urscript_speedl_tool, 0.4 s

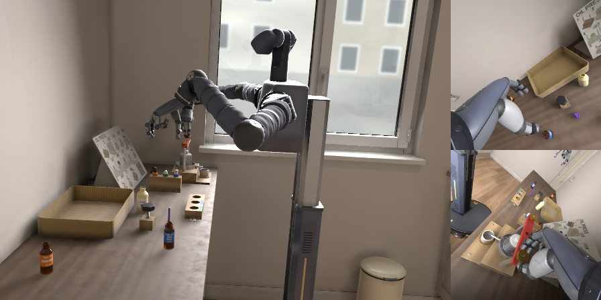R -176 463 2375, -1 100 0, -9 0 -100, 25, tips 15 27 125, 24 67 125, 6 66 126, -10 40 66, -21 39 60. L -193 307 1544, 0 100 0, 100 0 2, 73, tips 15 -3 125, 24 -91 126, 7 -91 125, -10 -40 66, -22 -39 59. Base. Camera 682, 1 22 98, 100 -6 0

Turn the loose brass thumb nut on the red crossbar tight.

speedl(in_tool([0.000, -0.001, 0.001, 0.01, 0.01, 0.70]), a=5) # right
rq_move(240) # right
set_thumb([0.007, 0.053, -0.020]) # right
set_index([-0.004, -0.031, -0.010]) # right
set_middle([-0.003, -0.030, -0.015]) # right
set_ring([0.000, 0.001, -0.010]) # right
set_little([0.002, 0.001, -0.009]) # right
speedl(in_tool([0.000, 0.000, 0.000, 0.00, 0.00, 0.00]), a=5) # left
rq_move(60) # left
set_thumb([0.000, 0.000, 0.000]) # left
set_index([0.000, 0.000, 0.000]) # left
set_middle([0.000, 0.000, 0.000]) # left
set_ring([0.000, 0.000, 0.000]) # left
set_little([0.000, 0.000, 0.000]) # left
set_base([0.000, 0.000, 0.000])
